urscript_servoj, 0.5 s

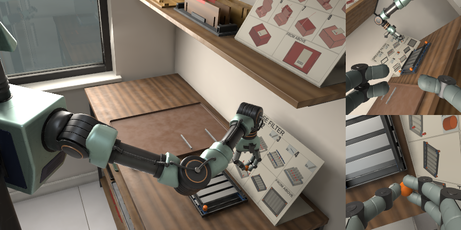R joints 23 65 73 56 -101 43, 448 -662 173, 5 -8 -100, 50 -86 10, 3, tips 0 -10 144, 12 8 146, -12 12 146. L joints -12 14 122 100 -80 -32, 352 46 214, 5 -100 -1, -62 -2 -78, 33, tips 0 26 129, 12 -24 130, -12 -24 130. Torso joints 763. Base. Camera -514 -706 974, 80 28 -53, 35 -94 2
servoj([0.3928, 1.1429, 1.2706, 0.9821, -1.7541, 0.7482]) # right
rq_move(249) # right
set_thumb([0.000, -0.010, 0.144]) # right
set_index([0.012, 0.008, 0.146]) # right
set_middle([-0.012, 0.012, 0.146]) # right
servoj([-0.2078, 0.2442, 2.1233, 1.7495, -1.3970, -0.5581]) # left
rq_move(189) # left
set_thumb([0.000, 0.026, 0.129]) # left
set_index([0.012, -0.024, 0.130]) # left
set_middle([-0.012, -0.024, 0.130]) # left
set_torso([0.763])
set_base([0.000, 0.000, 0.0000])

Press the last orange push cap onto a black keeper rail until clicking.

servoj([0.3858, 1.1495, 1.2750, 0.9901, -1.7513, 0.7516]) # right
rq_move(255) # right
set_thumb([0.000, 0.000, 0.140]) # right
set_index([0.012, 0.002, 0.143]) # right
set_middle([-0.012, -0.001, 0.140]) # right
servoj([-0.2117, 0.2451, 2.1292, 1.7487, -1.3957, -0.5575]) # left
set_base([-0.004, 0.001, -0.0174])
